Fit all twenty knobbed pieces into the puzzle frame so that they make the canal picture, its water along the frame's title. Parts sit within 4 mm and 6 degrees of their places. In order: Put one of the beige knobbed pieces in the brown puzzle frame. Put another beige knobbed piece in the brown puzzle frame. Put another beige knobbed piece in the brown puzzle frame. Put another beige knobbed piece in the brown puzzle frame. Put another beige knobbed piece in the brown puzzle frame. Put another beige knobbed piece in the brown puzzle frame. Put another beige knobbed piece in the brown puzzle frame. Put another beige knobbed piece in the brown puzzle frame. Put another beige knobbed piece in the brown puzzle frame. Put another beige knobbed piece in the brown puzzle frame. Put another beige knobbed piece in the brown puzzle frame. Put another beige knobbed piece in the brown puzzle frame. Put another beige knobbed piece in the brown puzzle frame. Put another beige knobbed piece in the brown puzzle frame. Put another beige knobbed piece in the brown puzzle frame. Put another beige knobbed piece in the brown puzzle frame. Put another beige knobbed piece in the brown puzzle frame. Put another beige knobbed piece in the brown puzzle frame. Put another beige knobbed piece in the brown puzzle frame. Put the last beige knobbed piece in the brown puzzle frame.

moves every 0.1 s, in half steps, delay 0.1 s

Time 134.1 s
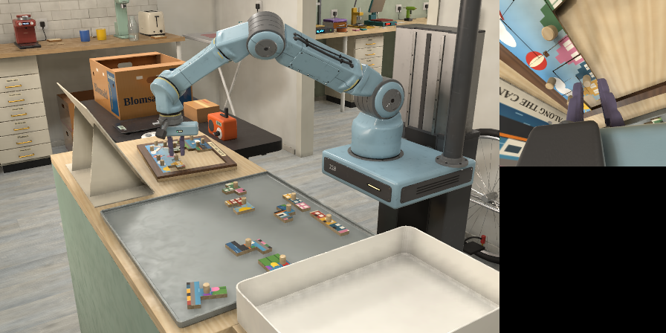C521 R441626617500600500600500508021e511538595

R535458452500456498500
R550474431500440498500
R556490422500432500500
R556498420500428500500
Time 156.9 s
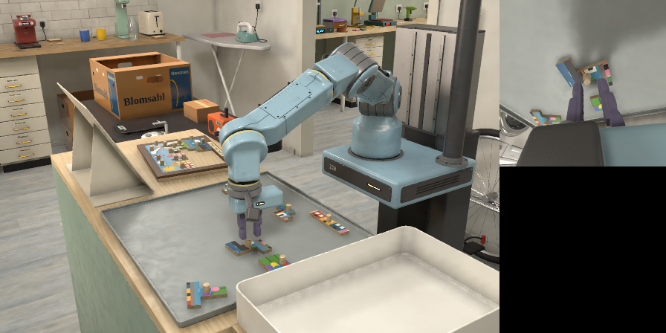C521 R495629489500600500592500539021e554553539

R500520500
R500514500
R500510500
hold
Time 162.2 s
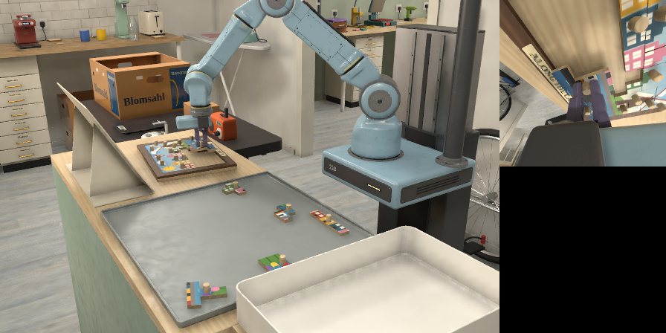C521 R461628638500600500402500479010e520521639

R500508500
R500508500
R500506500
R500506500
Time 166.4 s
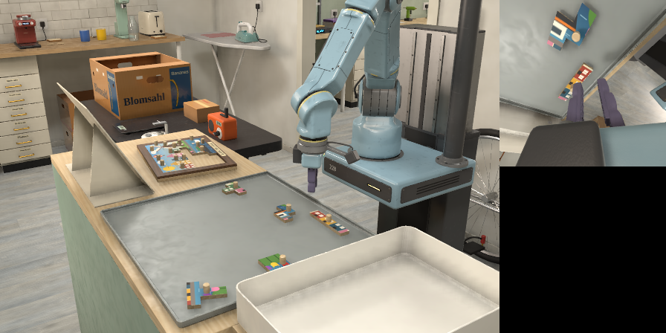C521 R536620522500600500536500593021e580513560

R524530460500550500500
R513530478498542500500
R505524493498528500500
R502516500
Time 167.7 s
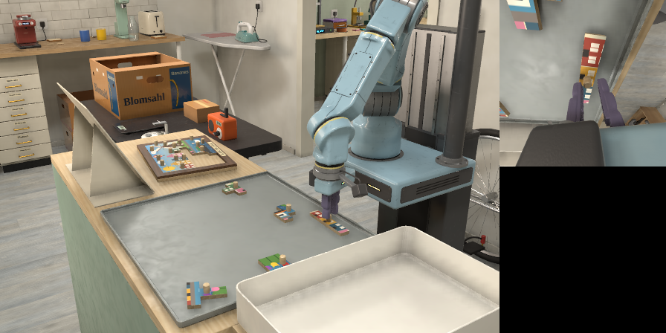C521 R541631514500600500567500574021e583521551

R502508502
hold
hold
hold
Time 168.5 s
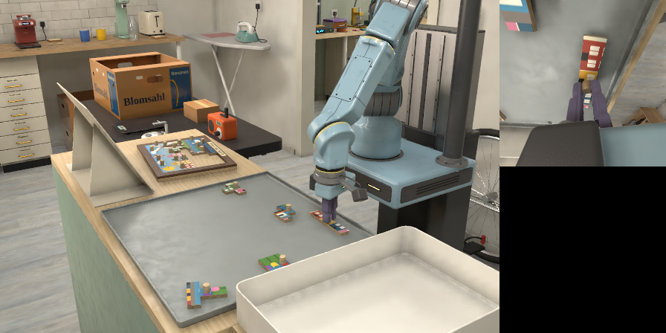C521 R541633514500600500567500574011e583522550

hold
hold
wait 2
R500486500
R498468500500498500500
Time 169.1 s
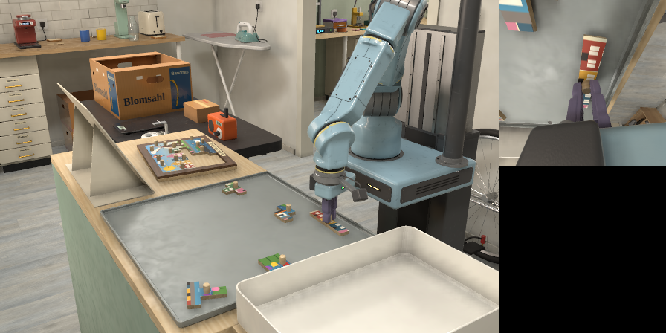C521 R541633514500600500567500574010e583522550

R491450510500488500500
R480442526500476500500
R460452551500460500500
R441468571500444500500
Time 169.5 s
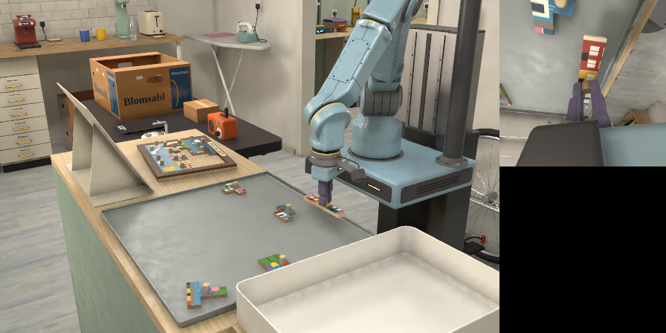C521 R537622520499600500553501585010e580514559

R430484582502436500500
R429494587502432500500
R431498586500432500500
R429500587500432498500
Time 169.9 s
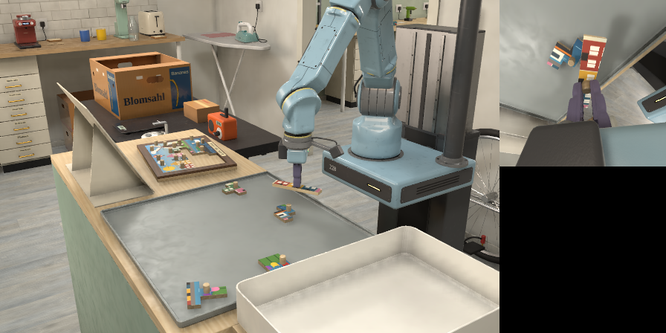C521 R523619536500600500512500599010e569509568

R431500586502432500500
R431500586502432500500
R431500584500432500500
R429500587500432500500
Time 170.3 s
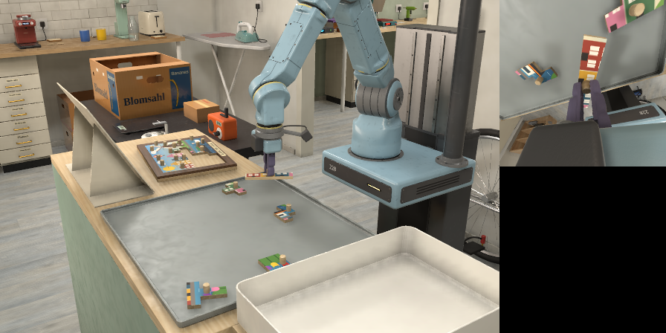C521 R508619555500600500462500592010e555507581

R431500584500432500500
R431500586500430500500
R431500586500432500500
R429500587500432500500
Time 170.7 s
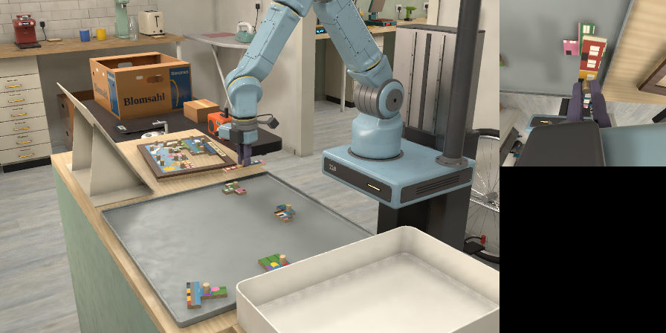C521 R493620573500600500421500561010e543507594

R429500587500432500500
R431500584500432500500e457514562
R431500586500430500500e460518563
R429500587500430500500e458522568
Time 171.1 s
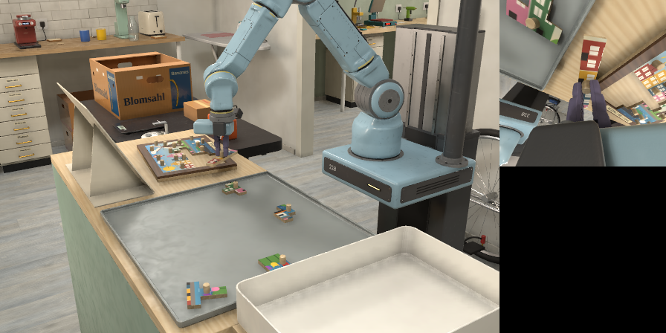C521 R478619592500600500401500514010e533510609

R431502584498432500500e461524569
R433504584498432500500
R443508572500434500500
R451514559500436500500
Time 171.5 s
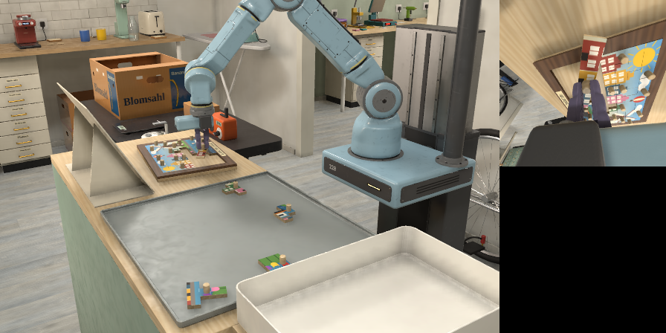C521 R463620610500600500407500464010e524515623

R464524540500446500500
R480530526500462500500
R492526511500478502500
R498520502
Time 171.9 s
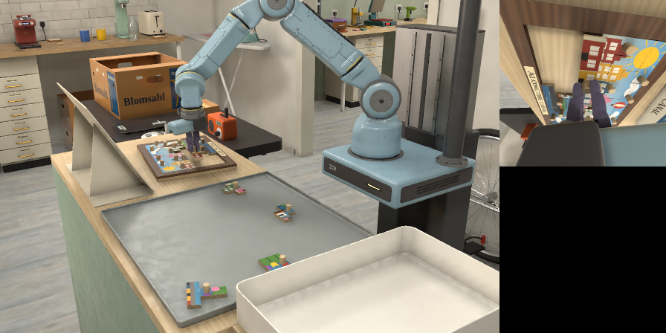C521 R457626618500600500426500433010e517522633

R500514500
R500512500
hold
hold
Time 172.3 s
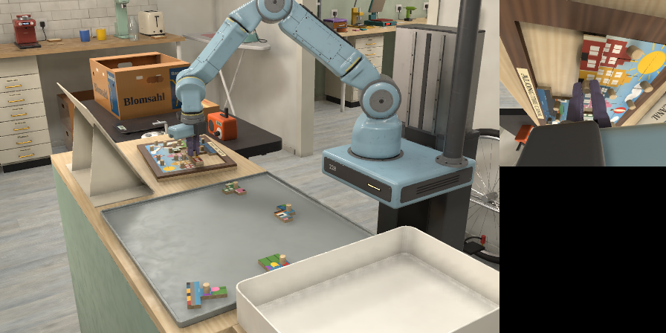C521 R456628618500600500426500433010e516523633

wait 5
R500502500
R500504500
R502508500
R502508500
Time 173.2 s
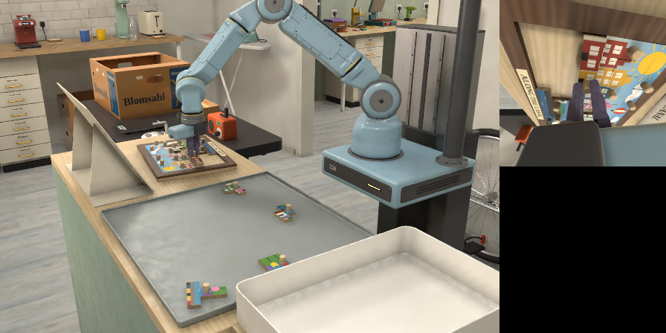C521 R456628618500600500426500433010e516524633

R500506500
R500504500
R500506500
R498510498
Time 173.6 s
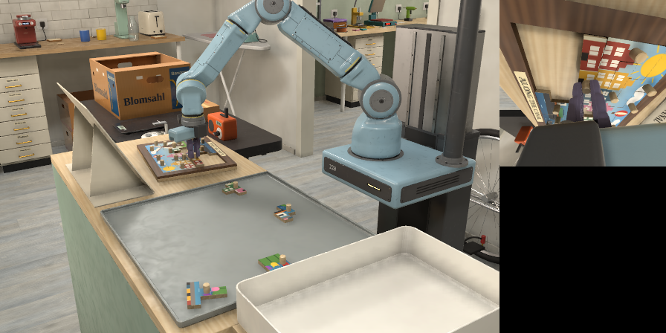C521 R457630618500600500426500433010e515524633

R495508497
R498506498
hold
hold
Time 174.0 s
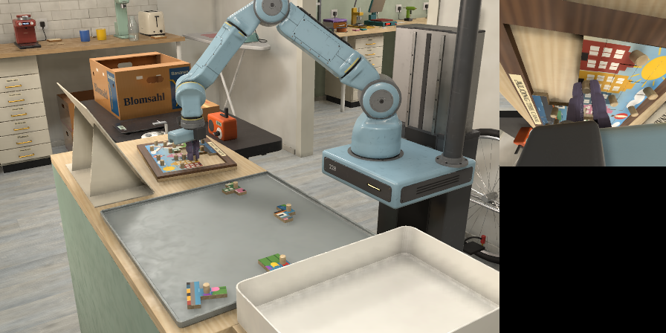C521 R456631618499600500426500433010e514525633

hold
R500502500500500500510
hold
R500500500
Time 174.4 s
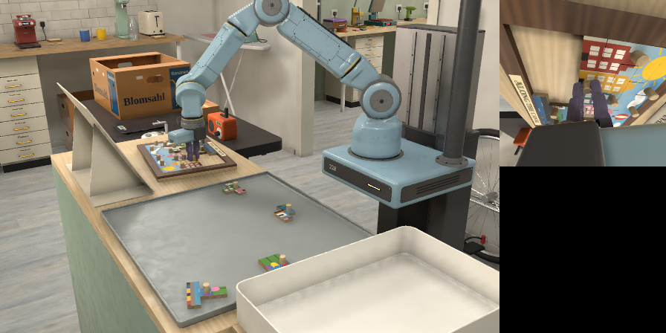C521 R456632618500600500426499433016e514525633

hold
R500492500
R502478500
R505460495500506500500
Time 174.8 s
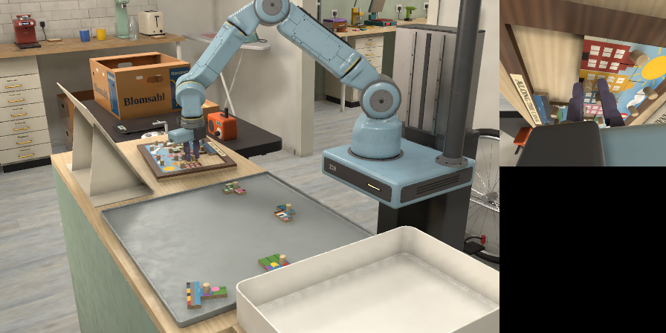C521 R456631618500600500426500433021e515525633

R512446484500514500500
R526450459500526500500
R545468428500540500500
R559484405500550500500
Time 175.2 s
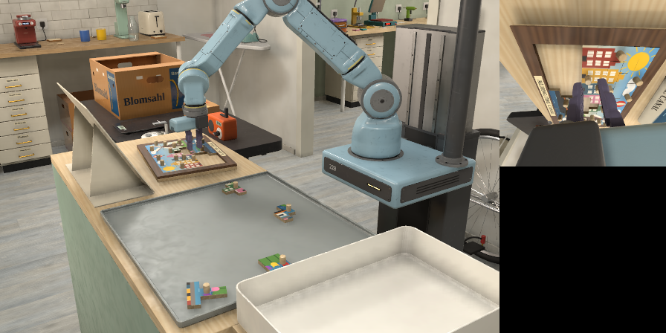C521 R461621612499600500416499445021e520519630

R566494396500552500500
R569498389500554498500
R572500385500556498500
R568502394502556500500
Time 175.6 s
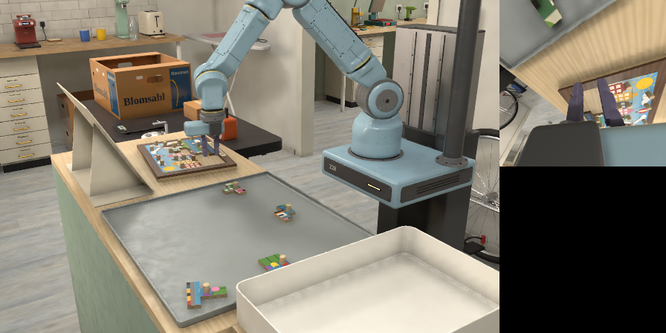C521 R475619588500600499402500482021e528512614

R560508409502556500500
R547516425500556500500
R534524446500554500500
R522528464500546500500
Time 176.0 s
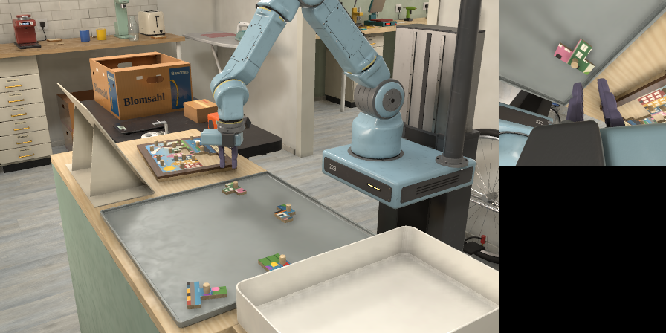C521 R488623569500600500404500528021e535511596

R513530480500538500500
R505524493500524500500
R500514500500510500500
R500508500
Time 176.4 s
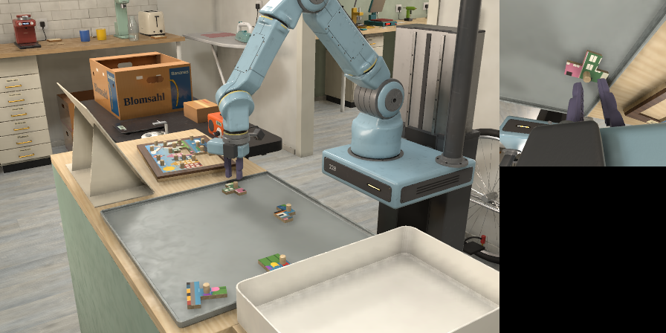C521 R489627566500600500411500546021e535513591

hold
hold
hold
R500508500
R500518500
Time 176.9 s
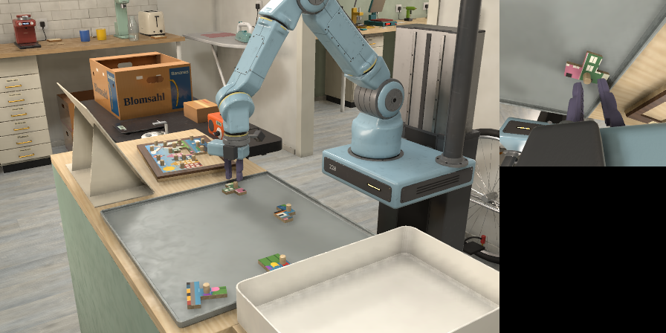C521 R489628566500600500411500546021e534514591

R500522500500498500500
R500520500
R500514502
R498508502
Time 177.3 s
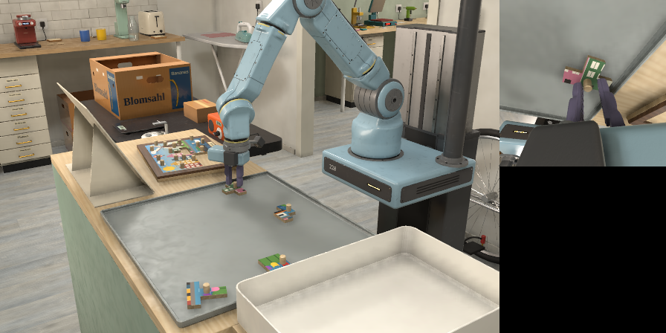C521 R489633566500600500411500546021e532516590

R498504500
hold
hold
hold
R500500500500500500479
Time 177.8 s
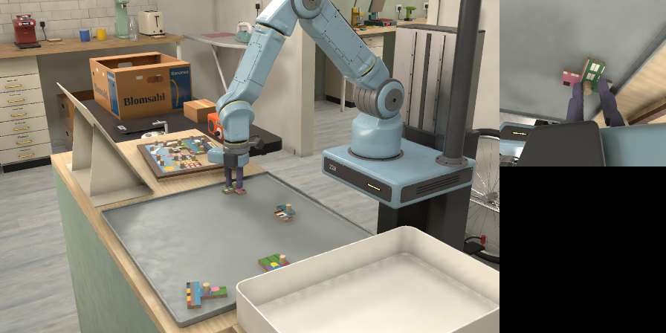C521 R489633566500600500411500546021e531517590

hold
hold
hold
hold
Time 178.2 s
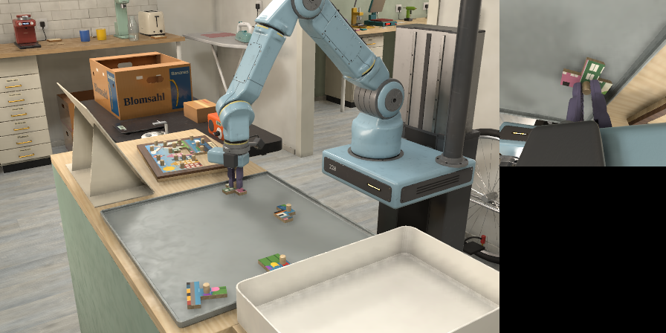C521 R489633566500600500411500546011e531517590

hold
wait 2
R500484500
R498466502
R494450513500502500500
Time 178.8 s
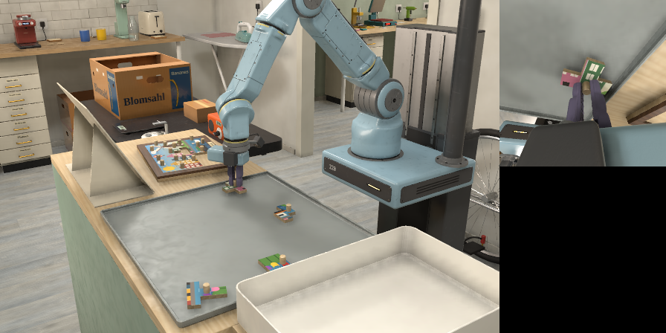C521 R489631566500600500411500546011e532516590

R484444527
R468452554500504500500
R456466578500506500500
R448484590500506498500
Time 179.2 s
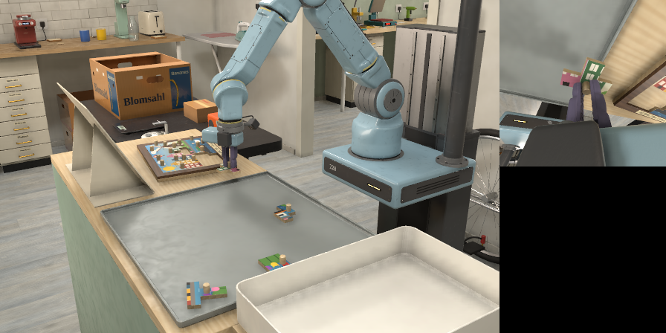C521 R484621575500600500412500548011e536511597

R446496592500506500500
R446502594500506500500
R448500594500506500500e474512541
R446500594500508500500
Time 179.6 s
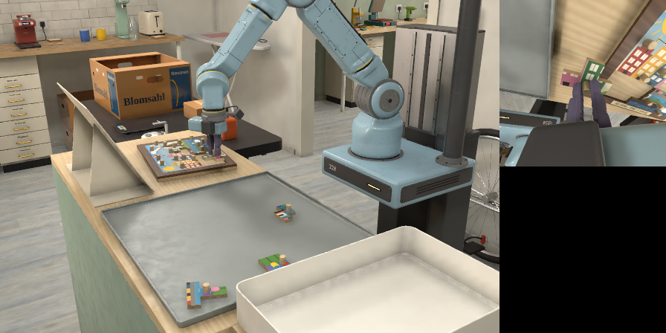C521 R473619595500600500414500552011e530511608

R446500590500508500500
R446500594500506502500
R448500592500506502500
R448502590500506500500
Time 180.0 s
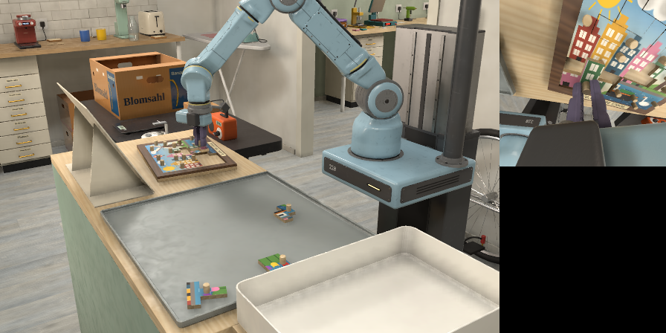C521 R461619615500600500417500556011e524515617

R448504590500506500500
R453510583500506500500
R460514567500506500500
R473524545500506500500
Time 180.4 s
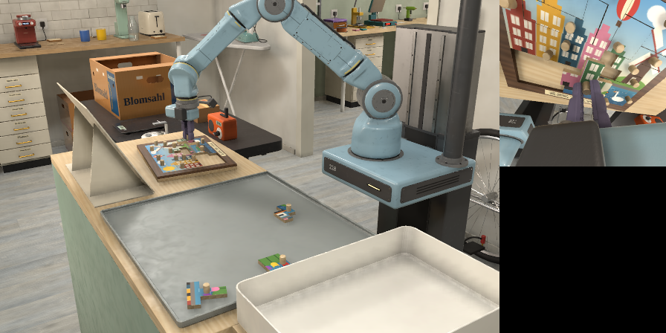C521 R451621634500600499420500560011e517522627

R484530527
R494528511
R498522502
R500514500
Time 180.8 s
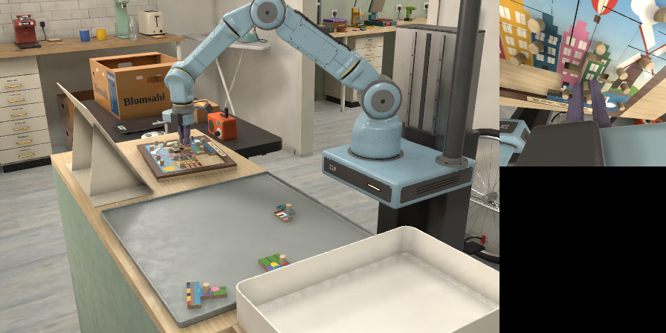C521 R448627639500600499421500561011e513528631

R500510500
hold
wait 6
R500502500
R500506500500502500500
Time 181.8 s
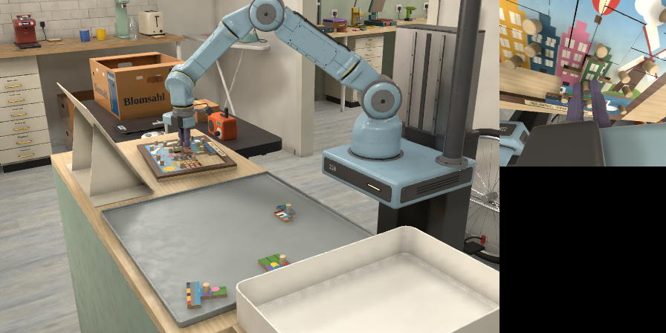C521 R448628639500600500421500561011e512528631

R500510500
R500508500
R500506500
R500506500
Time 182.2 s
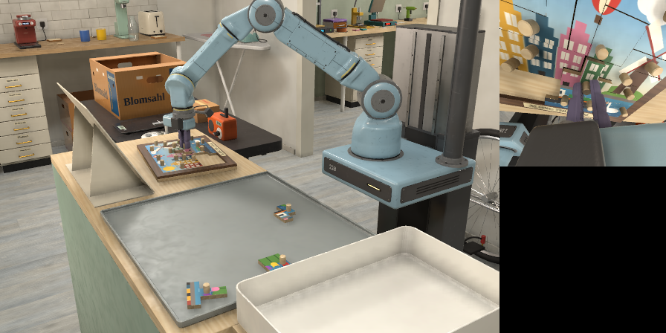C521 R448630639500600500422500562011e512529631

R500508500
R502508500500498500500
R502508500
hold
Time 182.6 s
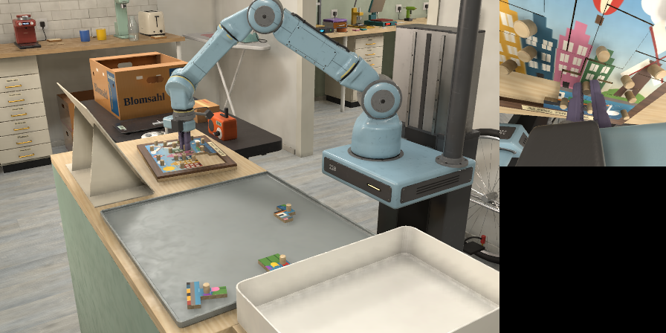C521 R448631639500600499421500562011e511530631

R500502500
hold
hold
R500502500500500500510
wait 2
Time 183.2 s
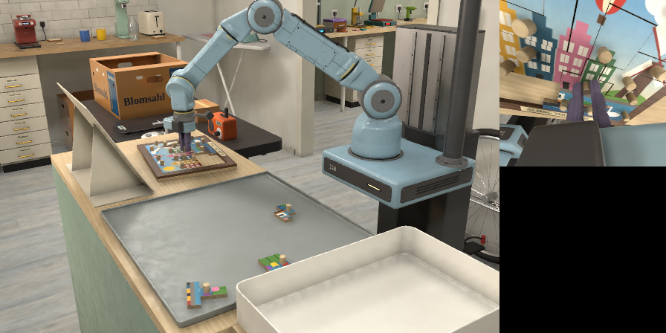C521 R448632639500600500421500561014e511530631

hold
R500490500
R500476498
R503460491500498500500
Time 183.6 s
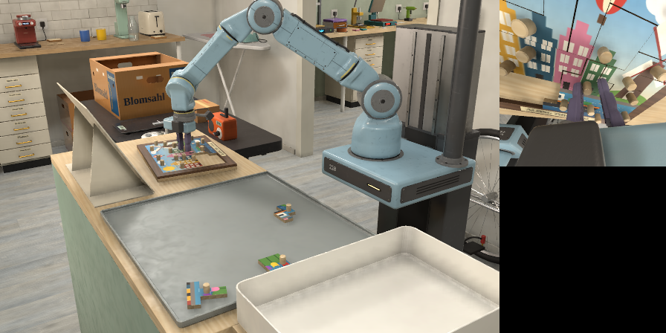C521 R448631639500600500421500561021e512529631

R507448481500494500500
R519450456500490500500
R532466424500486500500
R540482400500482500500
